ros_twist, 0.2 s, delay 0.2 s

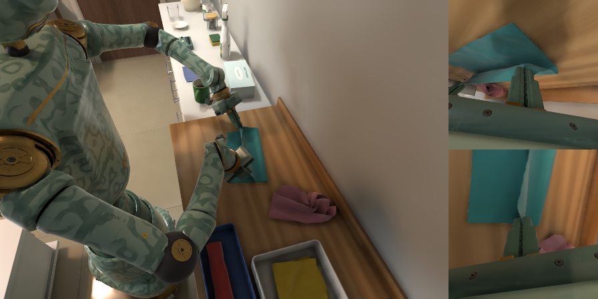R 538 -75 57, 51 22 -83, 79 27 55, 2. L 563 156 52, 36 -55 -75, 83 56 -1, 2. Base. Camera 371 -551 767, 12 63 -77, 98 -20 -1

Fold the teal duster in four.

right_twist: {linear: {x: -0.042, y: 0.006, z: -0.027}, angular: {x: -0.05, y: -0.05, z: -0.09}}
right_gripper: {position: 0.000}
left_twist: {linear: {x: -0.041, y: 0.010, z: -0.026}, angular: {x: 0.00, y: 0.04, z: 0.05}}
left_gripper: {position: 0.000}
cmd_vel: {linear: {x: 0.000, y: 0.000}, angular: {z: 0.00}}
